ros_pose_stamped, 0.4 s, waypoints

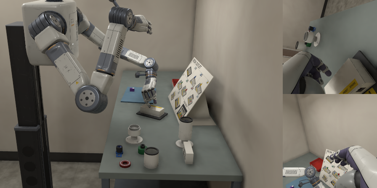R 405 -66 493, -20 75 -63, 84 46 28, 96, tips 15 -12 123, 21 106 124, 4 106 125, -13 107 122, -28 104 102. L 502 156 67, 36 -21 -91, 50 87 -1, 32, tips 15 -14 125, 15 -78 126, 6 -44 74, -10 -40 65, -21 -39 59. Base. Camera 447 -1429 700, 0 94 -34, 100 1 2
right_pose: {position: {x: 0.4048, y: -0.0664, z: 0.4929}, orientation: {x: -0.407, y: -0.805, z: -0.322, w: 0.287}}
right_gripper: {position: 0.0960}
right_thumb: {thumb_x: 0.0149, thumb_y: -0.0120, thumb_z: 0.1231}
right_index: {index_x: 0.0211, index_y: 0.1056, index_z: 0.1242}
right_middle: {middle_x: 0.0039, middle_y: 0.1063, middle_z: 0.1253}
right_ring: {ring_x: -0.0126, ring_y: 0.1067, ring_z: 0.1216}
right_little: {little_x: -0.0281, little_y: 0.1044, little_z: 0.1022}
left_pose: {position: {x: 0.5021, y: 0.1556, z: 0.0672}, orientation: {x: 0.251, y: 0.944, z: -0.058, w: 0.207}}
left_gripper: {position: 0.0317}
left_thumb: {thumb_x: 0.0150, thumb_y: -0.0142, thumb_z: 0.1246}
left_index: {index_x: 0.0149, index_y: -0.0782, index_z: 0.1257}
left_middle: {middle_x: 0.0061, middle_y: -0.0437, middle_z: 0.0742}
left_ring: {ring_x: -0.0097, ring_y: -0.0404, ring_z: 0.0655}
left_little: {little_x: -0.0214, little_y: -0.0387, little_z: 0.0592}
base: {forward: 0.0000, left: 0.0000, turn_left: 0.000}

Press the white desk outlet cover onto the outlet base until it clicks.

right_pose: {position: {x: 0.4054, y: -0.0668, z: 0.4927}, orientation: {x: -0.407, y: -0.805, z: -0.322, w: 0.287}}
left_pose: {position: {x: 0.5029, y: 0.1555, z: 0.0640}, orientation: {x: 0.254, y: 0.951, z: -0.046, w: 0.171}}
left_gripper: {position: 0.0265}
left_thumb: {thumb_x: 0.0150, thumb_y: -0.0188, thumb_z: 0.1247}
left_index: {index_x: 0.0148, index_y: -0.0756, index_z: 0.1257}
left_middle: {middle_x: 0.0061, middle_y: -0.0437, middle_z: 0.0744}
left_ring: {ring_x: -0.0097, ring_y: -0.0404, ring_z: 0.0657}
left_little: {little_x: -0.0212, little_y: -0.0387, little_z: 0.0591}
